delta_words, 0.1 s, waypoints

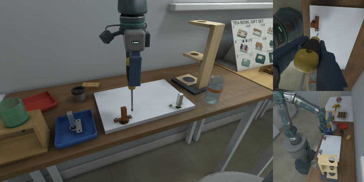R -10 214 413, 0 100 1, -14 -1 99, 27. Base. Camera 378, 0 53 85, 100 -1 0

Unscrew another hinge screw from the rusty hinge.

R left 4 near 4 ccw 1 close 8 B500500500
